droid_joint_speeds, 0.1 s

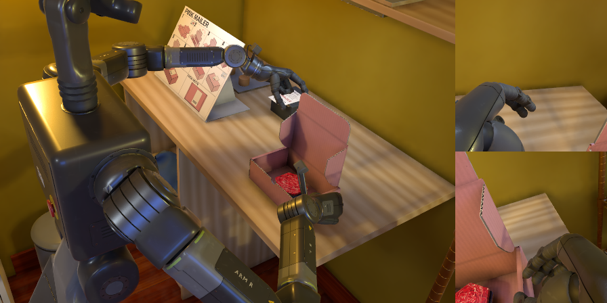R joints 36 44 -56 109 15 -44 111, 524 -106 981, 32 72 -62, 91 -41 0, 20, tips 19 29 124, 21 64 126, 3 64 126, -13 65 121, -28 67 110. L joints 72 45 -73 72 100 -31 27, 653 187 1094, 13 -71 -69, -99 -4 -14, 68, tips 15 -6 125, 24 -89 126, 7 -89 126, -10 -40 66, -21 -39 59. Torso joints 392. Base. Camera -185 -773 1797, 44 69 -58, 86 -51 4

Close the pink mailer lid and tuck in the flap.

[-0.01, 0.00, 0.00, -0.01, -0.01, 0.01, 0.00, 0.68, 0.000, 0.000, 0.000, 0.000, 0.000, 0.000, 0.000, 0.000, 0.000, 0.000, 0.000, 0.000, 0.000, 0.000, 0.000, 0.46, -0.12, -0.31, 0.08, -1.03, -0.15, 0.76, 0.27, 0.000, 0.000, 0.000, 0.000, 0.000, 0.000, 0.000, 0.000, 0.000, 0.000, 0.000, 0.000, 0.000, 0.000, 0.000, 0.005, 0.000, 0.000, 0.00]
